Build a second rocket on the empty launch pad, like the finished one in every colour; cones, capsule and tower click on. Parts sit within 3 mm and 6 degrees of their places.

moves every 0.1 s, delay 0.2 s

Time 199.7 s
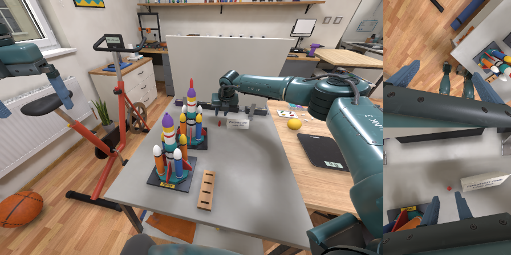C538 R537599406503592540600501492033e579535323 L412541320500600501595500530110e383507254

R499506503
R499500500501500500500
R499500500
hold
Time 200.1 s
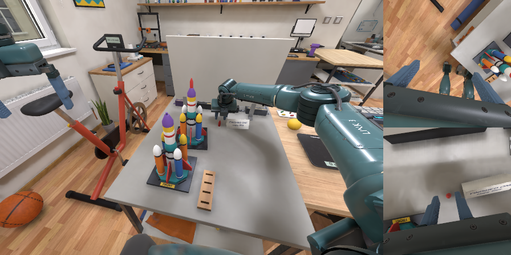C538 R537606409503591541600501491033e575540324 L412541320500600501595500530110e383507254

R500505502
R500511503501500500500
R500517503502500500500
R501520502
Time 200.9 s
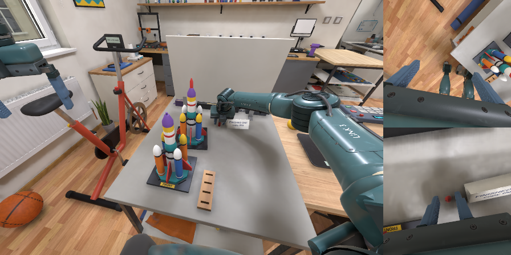C538 R537616410503590543600501491033e572545325 L412541320500600501595500530110e383507254

hold
R500500500500500500467
hold
hold
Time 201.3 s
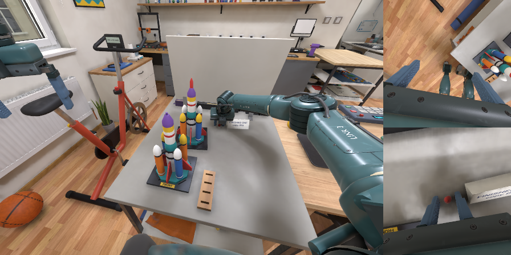C538 R537617410503590543600501491033e572546325 L412541320500600501595500530110e383507254

hold
hold
hold
hold
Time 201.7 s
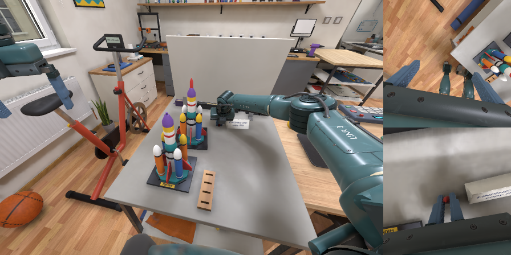C538 R537617410503590543600501491012e572546325 L412541320500600501595500530110e383507254

hold
R500488496
R500475491
R500462485e519476496
R498455479e521472493
R496451475
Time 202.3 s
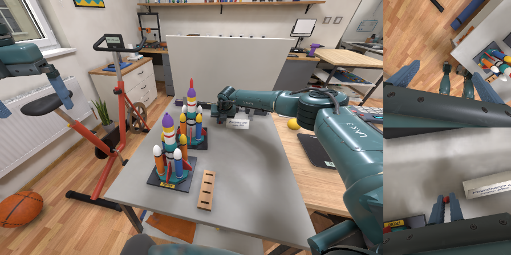C538 R537610407503590543600501491012e575543324 L412541320500600501595500530110e383507254

R492451472499498500500
R486453469499496500500
R479458466499495499500
R473463464499494499500
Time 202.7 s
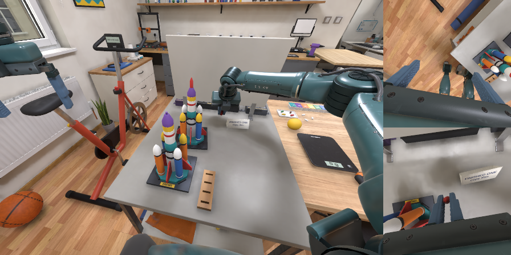C538 R534588396502590544600501493012e585531320 L412540320500600501595500530110e383507254

R470466464499493500500
R467469463499493500500e494481499
R464471462500494500500
R463473462500494500500
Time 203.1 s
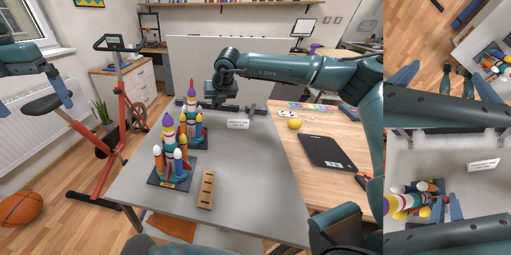C538 R522572380498590543600501503012e587523318 L412540320500600501595500530110e383507254

R463475463499494500500
R462475463499493500500
R462475462499493500500
R463474463500494500500e474478500
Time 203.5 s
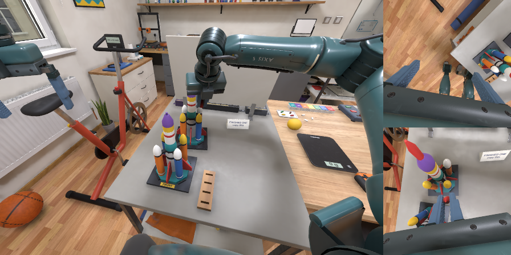C538 R506560364494590543599501512012e581516318 L412541320500600501595500530110e383507254

R464474464500494500500
R465476464500494499500
R467480467500494500500
R477495477499496500500
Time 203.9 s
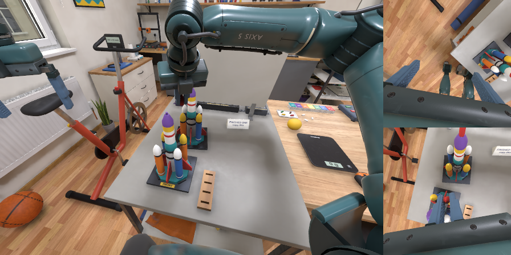C538 R487547345490590542597500523012e567505318 L412540320500600501595500530110e383507254

R488508488499498500500
R495509496
hold
hold
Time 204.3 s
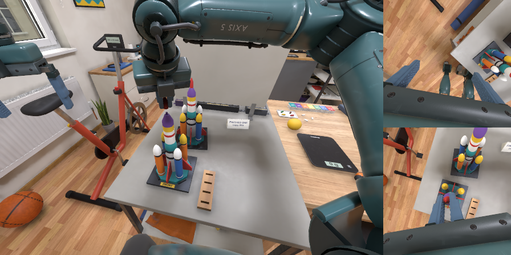C538 R480547338488591541596500527012e561503319 L412540320500600501595500530110e383507254

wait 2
R501501499500500501500
R502502498
R502502498500500501500
R501502499
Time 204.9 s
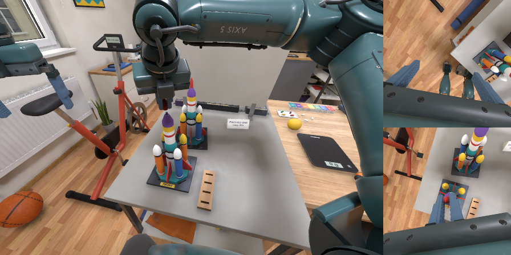C538 R480547338488590541596501527012e562504319 L412540320500600501595500530110e383507254

R501503499
R501505500
R500505500
R500505500
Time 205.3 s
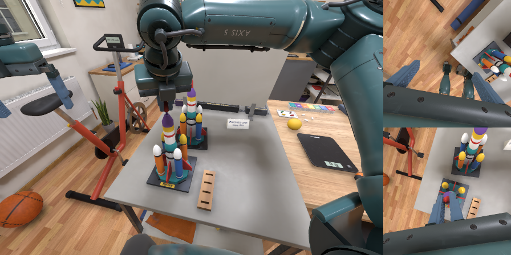C538 R481549337487590541596502527012e563505319 L412540320500600501595500530110e383507254

R500506500
R500505500
R500505500
R500507500
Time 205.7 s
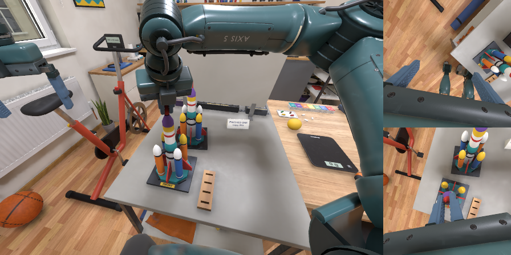C538 R481551337487590541596502527012e563505319 L412540320500600501595500530110e383507254

R500509500
R500511500
R500500501500500500500
R500500501499500499500
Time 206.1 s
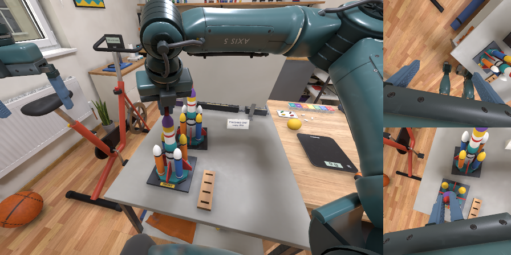C538 R481551338486590542596502527012e563506320 L412540321500600501595500530110e383507255

R500501501499500500500
R500500500
hold
hold
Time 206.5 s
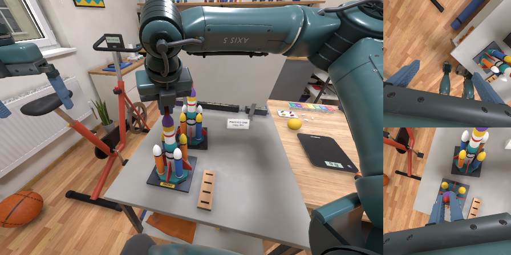C538 R481551338487590541596502527012e563506320 L412540320500600501595500530110e383507254

R500500500500500500513
hold
hold
hold
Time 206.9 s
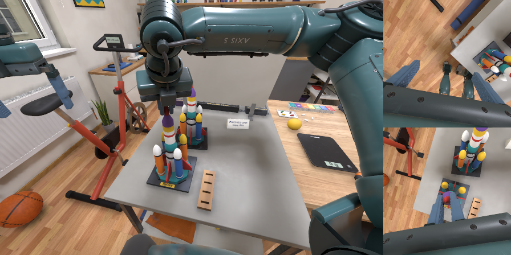C538 R481551338487590541596502527019e563506320 L412540320500600501595500530110e383507254

hold
R500492500
R500480499
R503468493
R506459485499500499540
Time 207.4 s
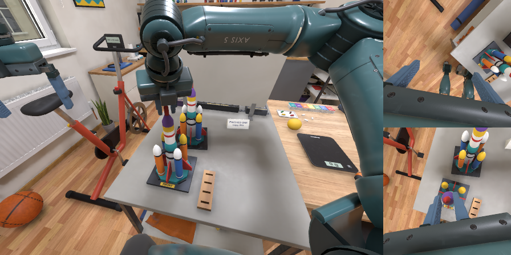C538 R481548338487590541596502527025e563504319 L412540320500600501595500530110e383507254

R516465474499500499540
R528481465500500500540
R535495463500500500536
R536504465e531498489
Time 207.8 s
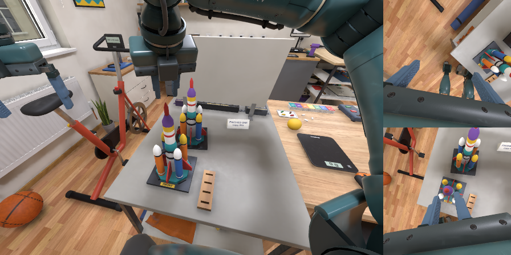C538 R486534329487590540596502527038e569498314 L412541320500600501595500530110e383507254

R529508471
R521508479
R512506489
R505503496
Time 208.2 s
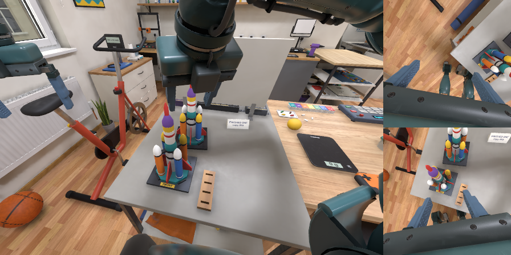C538 R500535315486590541596502528070e579498310 L412541321500600501595500530110e383507254

hold
hold
hold
hold
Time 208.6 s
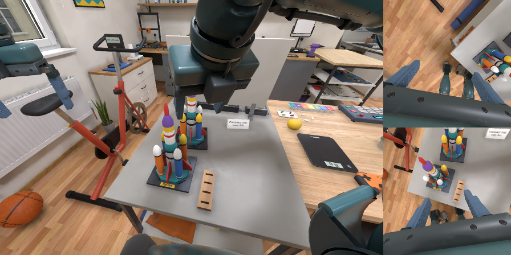C538 R502536313487590541596502527070e581498310 L412541320500600501595500530110e383507254

hold
hold
hold
hold
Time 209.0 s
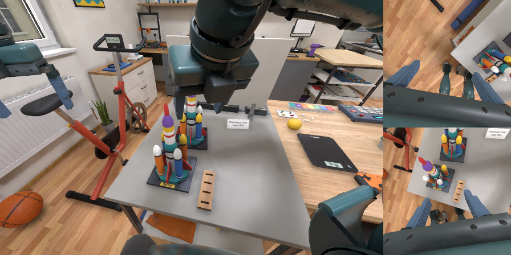C538 R502536313487591540596502527070e580498310 L412541320500600501595500530110e383507254

hold
hold
hold
hold
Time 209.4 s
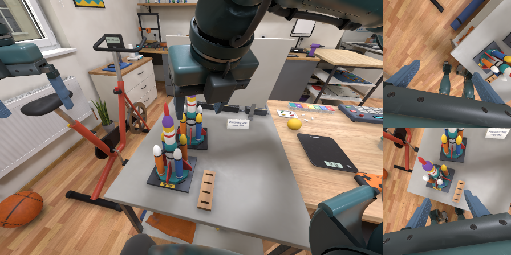C538 R502536313487591540596502527070e580498310 L412541320500600501595500530110e383507254

done
